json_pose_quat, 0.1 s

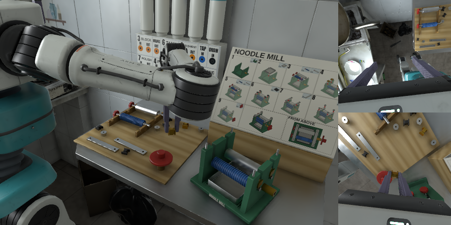R 378 -366 136, 0 1 -100, 64 -77 -1, 24. L 331 230 406, 0 0 -100, 0 -100 0, 128. Base. Camera -250 -695 578, 77 42 -47, 49 -87 2
{"right": {"position": [0.378, -0.366, 0.136], "rotation": [0.005, -0.940, -0.342, -0.001], "gripper": 0.024}, "left": {"position": [0.331, 0.230, 0.406], "rotation": [0.000, 1.000, 0.001, 0.000], "gripper": 0.128}, "base": [0.000, 0.000, 0.000]}

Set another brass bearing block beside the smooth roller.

{"right": {"position": [0.388, -0.415, 0.161], "rotation": [-0.001, -0.977, -0.212, 0.001], "gripper": 0.000}}
